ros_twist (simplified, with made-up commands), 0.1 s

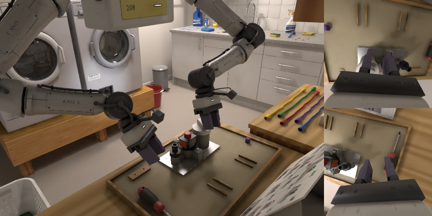R 348 -223 163, 55 25 -80, 42 -91 0, 34. L 351 52 142, 40 -13 -91, -9 -99 10, 29. Base. Camera 761 -579 570, -65 62 -43, 70 71 -4

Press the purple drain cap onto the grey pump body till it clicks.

right_twist: {linear: {x: 0.000, y: 0.000, z: 0.000}, angular: {x: 0.00, y: 0.00, z: 0.00}}
right_gripper: {position: 0.034}
left_twist: {linear: {x: 0.079, y: 0.224, z: -0.008}, angular: {x: 0.14, y: 0.05, z: 1.18}}
left_gripper: {position: 0.029}
cmd_vel: {linear: {x: 0.000, y: 0.000}, angular: {z: 0.00}}
